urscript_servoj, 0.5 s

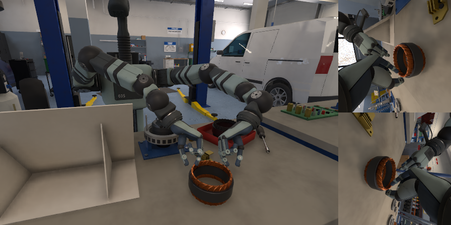R joints 118 -12 44 63 19 -5 -79, 648 117 97, 54 -17 -82, 31 95 1, 7, tips 12 26 105, 13 53 106, 5 37 62, -8 34 55. L joints 105 28 41 42 -5 -64 -132, 686 224 97, 55 -18 -82, 31 95 0, 8, tips 13 -25 104, 13 -53 105, 6 -37 62, -8 -34 55. Torso joints 621. Base. Camera 1014 -71 384, -90 30 -33, 31 95 1
servoj([2.0508, -0.2040, 0.7738, 1.1066, 0.3391, -0.0956, -1.3724]) # right
rq_move(234) # right
set_thumb([0.012, 0.026, 0.105]) # right
set_index([0.013, 0.053, 0.106]) # right
set_middle([0.005, 0.037, 0.062]) # right
set_ring([-0.008, 0.034, 0.055]) # right
servoj([1.8405, 0.4950, 0.7203, 0.7351, -0.0869, -1.1164, -2.3029]) # left
rq_move(230) # left
set_thumb([0.013, -0.025, 0.104]) # left
set_index([0.013, -0.053, 0.105]) # left
set_middle([0.006, -0.037, 0.062]) # left
set_ring([-0.008, -0.034, 0.055]) # left
set_torso([0.621])
set_base([0.000, 0.000, 0.0000])

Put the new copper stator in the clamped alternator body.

servoj([1.9756, -0.2048, 0.7726, 1.0971, 0.3309, -0.0353, -1.4072]) # right
rq_move(233) # right
set_index([0.013, 0.054, 0.106]) # right
servoj([1.7750, 0.4951, 0.7230, 0.7260, -0.1197, -1.0826, -2.3196]) # left
set_torso([0.620])
set_base([0.000, 0.000, -0.0001])
